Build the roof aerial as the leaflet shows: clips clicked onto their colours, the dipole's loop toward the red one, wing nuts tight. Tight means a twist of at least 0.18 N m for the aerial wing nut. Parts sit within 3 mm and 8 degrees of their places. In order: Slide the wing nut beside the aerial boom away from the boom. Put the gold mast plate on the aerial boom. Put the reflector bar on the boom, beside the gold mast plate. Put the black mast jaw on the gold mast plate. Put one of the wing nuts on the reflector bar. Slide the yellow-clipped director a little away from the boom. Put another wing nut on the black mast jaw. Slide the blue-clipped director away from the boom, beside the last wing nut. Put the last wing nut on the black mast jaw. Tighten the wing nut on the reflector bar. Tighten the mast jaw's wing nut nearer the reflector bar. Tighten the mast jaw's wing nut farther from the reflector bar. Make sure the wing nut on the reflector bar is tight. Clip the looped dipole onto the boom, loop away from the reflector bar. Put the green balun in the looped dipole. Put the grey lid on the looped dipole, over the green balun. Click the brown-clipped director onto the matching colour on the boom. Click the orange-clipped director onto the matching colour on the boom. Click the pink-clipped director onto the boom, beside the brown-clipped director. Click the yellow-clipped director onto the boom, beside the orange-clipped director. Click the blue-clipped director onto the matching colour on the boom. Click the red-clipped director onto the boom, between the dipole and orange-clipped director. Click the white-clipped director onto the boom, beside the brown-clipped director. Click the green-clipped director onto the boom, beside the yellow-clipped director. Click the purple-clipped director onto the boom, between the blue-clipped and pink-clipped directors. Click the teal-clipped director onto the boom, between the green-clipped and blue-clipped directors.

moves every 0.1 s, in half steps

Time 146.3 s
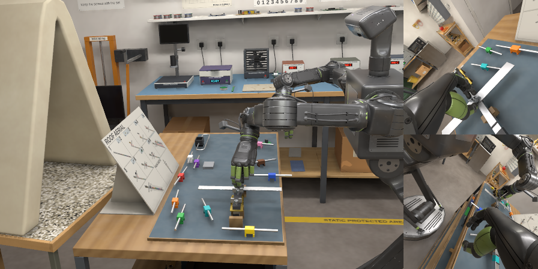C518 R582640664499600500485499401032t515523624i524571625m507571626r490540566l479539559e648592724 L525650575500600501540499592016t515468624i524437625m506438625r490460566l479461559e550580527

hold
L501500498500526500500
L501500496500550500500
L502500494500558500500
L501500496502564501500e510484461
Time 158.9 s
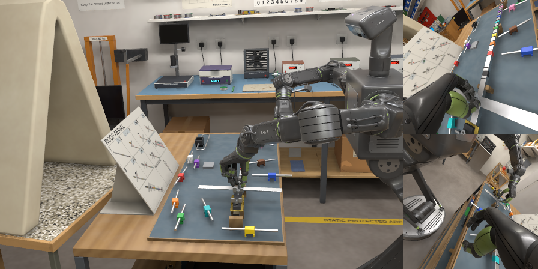C518 R582640664499600500486500401032t515523624i524571625m507571626r490540566l479539559e648592724 L522651574499600500555501417011t524466624i523440625m506441624r490459561l479460556e566577489

L504498501500476500500e498516499
L503496500500454500500t492499500i501500500m500498500r500500501l500501501
L503496500502464501500t492503500i501497500m501496500r500500502l500501503
L502494501t494505501i501496500m501495501l500502503
L501482498500498500500t495504500r500500502l500501502
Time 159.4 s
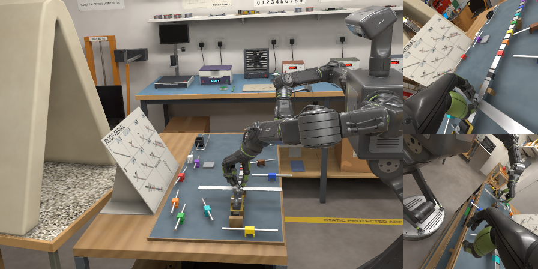C518 R582640664499600500486499401032t515523624i524571625m507571626r490540566l479539559e648592724 L522650575499600500573501432017t518469624i524437625m506438625r490459563l479461558e566579489

L500468497500494500500t496503500i500498500r500500502l500500502
L501462493500464500500t497501500
L502464489500432500500t499500500r500500502
L502468480500412500500t501499500r500501501e483484528
L500474473500400500500e474480544
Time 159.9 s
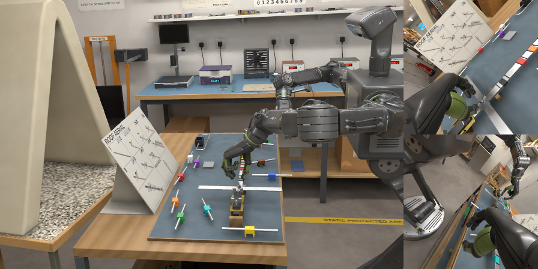C518 R582640664499600500486500401032t515523624i524571625m507571626r490540566l479539559e648592724 L522642572500600500595501469021t514471624i524435625m507436625r490459566l479461560e565576491

L499482467500392500500e469482553
L502490462500392500500e470488556
L502496459500392500500e471486560
L502500459500394500500e474490560
L500502463497404500500e478502550
